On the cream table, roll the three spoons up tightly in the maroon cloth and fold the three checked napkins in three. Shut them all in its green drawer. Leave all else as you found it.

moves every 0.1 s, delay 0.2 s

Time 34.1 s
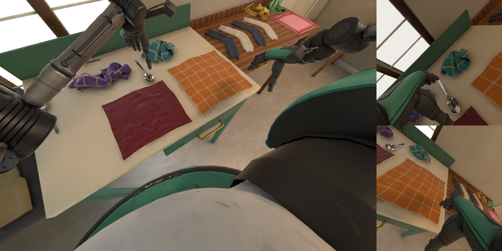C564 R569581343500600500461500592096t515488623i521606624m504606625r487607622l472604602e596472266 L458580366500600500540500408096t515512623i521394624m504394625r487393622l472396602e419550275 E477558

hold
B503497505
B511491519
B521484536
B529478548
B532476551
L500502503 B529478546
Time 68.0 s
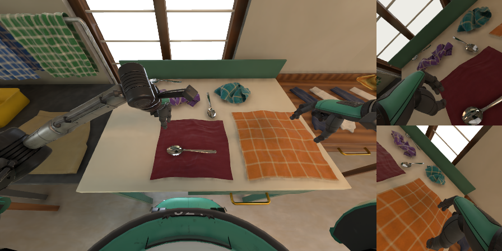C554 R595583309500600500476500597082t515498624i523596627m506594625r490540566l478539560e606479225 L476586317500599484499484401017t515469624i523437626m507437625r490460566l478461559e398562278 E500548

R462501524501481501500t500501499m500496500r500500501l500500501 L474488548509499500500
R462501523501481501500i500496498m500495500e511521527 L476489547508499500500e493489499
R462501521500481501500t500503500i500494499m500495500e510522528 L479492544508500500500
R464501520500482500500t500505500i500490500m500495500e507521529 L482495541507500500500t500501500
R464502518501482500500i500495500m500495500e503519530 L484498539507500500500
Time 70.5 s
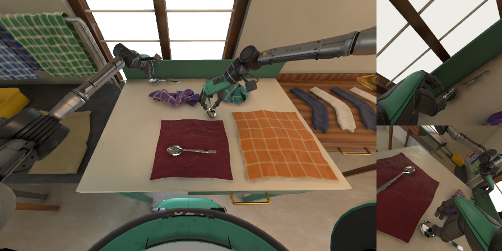C554 R519595344500600499400500502020t515529624i523565625m506565625r490541566l478539559e590510288 L447591399500597526500526403021t514471625i524435626m507435625r490460566l478461559e409558288 E500548

R499505500 L500513501
R500503500500499500500 L500507501
hold
L500499500
hold
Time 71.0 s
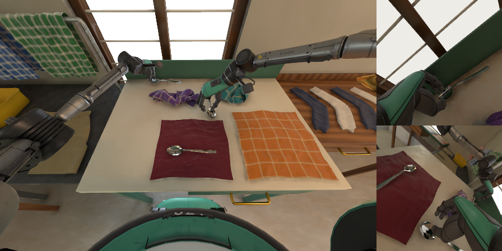C554 R518598345500600500400500499023t515528624i524566625m506566625r490540566l478539560e588511290 L447598401500597526500526403021t514471625i524435626m507435625r490460566l478461559e410559288 E500548

R500500500t500501500i500499500m500498500 L500500499t501499500i500501500m500501500
R500503500t500504499m500498499r500500499 L501502500
R500506500t500501500m500499500r500500499 L503505501t500498500i500502500m500502500
R500508500t500503500m500499500 L504508501t500496499i500503499m500502499r500500499
R501508500t501512497i499495499m500494498r500500498l501500498 L504509501t500499500i500502500m500502500
R501506500t500499500i500500501m500499500r500500501l501500500 L502509500
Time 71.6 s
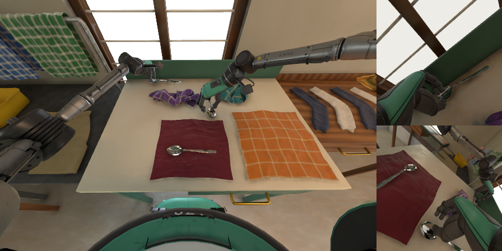C554 R518599345500600500400500499019t515531624i524565625m506564625r490540566l478539560e588512290 L448599401500597526500526403019t515470624i524436626m507436625r490460566l478461559e411559288 E500548

R501504499t500503500i500498500m500498500r500500501 L501508500
Rt499493502i500501501m500503502l500500501 L500505499
Lr500500501
hold
hold
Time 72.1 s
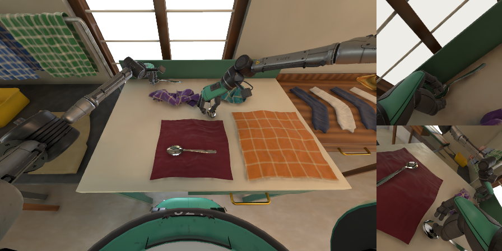C554 R518602345500600500400500498013t515534624i524563625m506562625r490540566l479539559e588514291 L449603401500597526500526403016t515469624i524438626m507438625r490460566l478461559e413561288 E500548

Rt500505500i500494500m500494500 Lt500495500i500506500m500505500
hold
Rt500505500i500493499m500494499 Lt500495500i500507500m500505500
Rt500504500i500493499m500494499 Lt500495500i500507500m500506500
Rt500504500m500495500 Lt500495500i500506499m500505500
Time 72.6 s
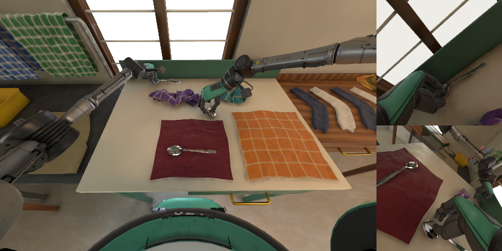C554 R518602345500600500400500499009t515534624i523558626m506558626r490540566l479539560e588514291 L449603401500597526500526403007t515465625i524443626m507442625r490460566l478461559e412561288 E500548

Rt500504500i500496500m500496500 Lt500495500m500506500
Rt500504500i500497500m500496500 Lt500496500m500501500
Rt500504500 Lt500495498i499503499m499503498r500500499
Rt500502499m500499499 Lt501488495i498506498m499506497r500500497l501499498
Rt501509497i499496499m500496498r500500498l500500499 Lt501486494i498507497m499507496l501499497
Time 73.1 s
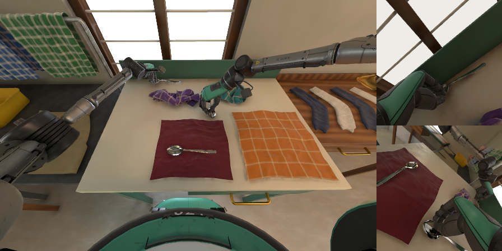C554 R518602345500600500400500499000t515539624i524552625m506552625r490540566l479539560e588514291 L449603401500597526500526403000t515460625i524449625m507448626r490460566l478461559e412561288 E500548

Rt502516494i498492497m500493496r500500497l501500497 Lt501496499i500502499m500502499r500500497
Rt502517493i498491496m499492496r500500497 Lt501498500m500501500r500500497l500500498
Rt501507498i499496499m500497499r500500497l501501497 Lr500500497l500500498
Rt500502499i499499499m500499500r500500497l501500497 Lr500499498
Rr500500497l500500498 Lt500497499l500499499
Rt500502499i500498499r500501498l500501498 Lm500501499
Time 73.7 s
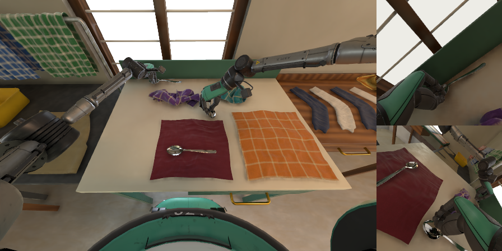C554 R518602345500600500400500499000t515544623i524550625m506550624r490540563l479539557e588514291 L449603401500597526500526403000t515458624i524450625m506450625r490460562l479460556e412561288 E500548

Rl500501499
Rl500501500
Ri499498499
Rr499501501l500500501
hold
Rt500504499 Lt500498499i499501500
Lt500503499i500496500m500496500r500500502l500500502
Lt500508500i501490501m500491500r500501503
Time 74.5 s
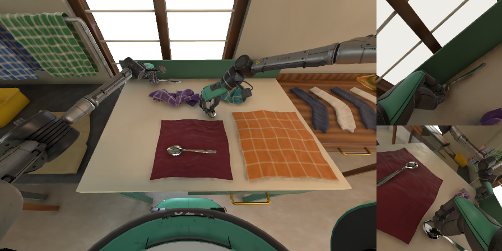C554 R518602345500600500400500499000t515542624i524550625m506550625r490541561l479540555e588514291 L449603401500597526500526403000t515458624i524450625m506449625r490459561l478459555e412561288 E500548

Lt500510501i500490500m500489501r500502503l501502504
Rt500503499 Lt500508501i500492500r500501503
Ll500501503
Ll500500501
Lr500499501
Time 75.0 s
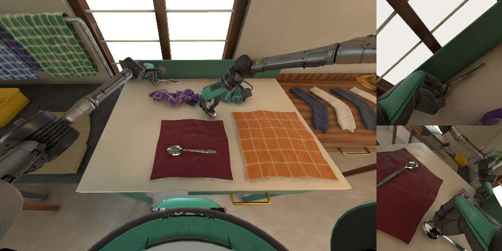C554 R518602345500600500400500499000t515542624i524551625m506550625r490541561l478540555e588514291 L449603401500597526500526403014t515468625i524439625m506438626r490461565l479461559e412561288 E500548

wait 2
L499501500
L499502500
L500503500
L500503501
L500503501
L500503500
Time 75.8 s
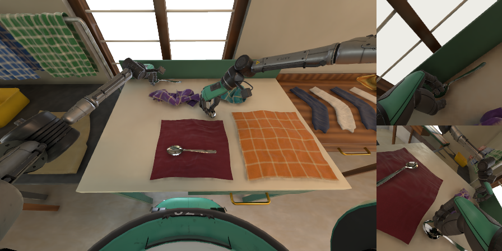C554 R518602345500600500400500499000t515542624i524551625m506550625r490541561l478540555e588514291 L448604401500597526500526403016t515469625i524438625m506438626r490460566l479461559e413561288 E500548

hold
hold
L500499500501501500500
hold
L500500500500500500500
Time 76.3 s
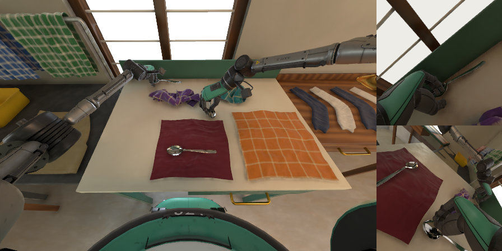C554 R518602345500600500400500499000t515542624i524551625m506550625r490541561l478540555e588514291 L448605402500597526500526403016t515469625i524438625m506438626r490460566l479461559e413562288 E500548

L500499500
hold
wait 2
Lt500494500i500505500m500506500
hold
Lt500494500i500505500m500506500
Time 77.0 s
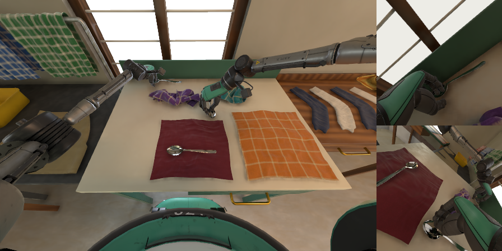C554 R518602345500600500400500499000t515542624i524551625m506550625r490541561l478540555e588514291 L448605402500597526500526403015t515469625i524438625m506438626r490460566l479461559e413562288 E500548

Lt500495500i500505500m500506500
Lt500495500i500505500m500506500
Lt500495500i500506500
Lt500496498i499503499m500503498
Lt500492497i499504498m500505497r500500498l500500499
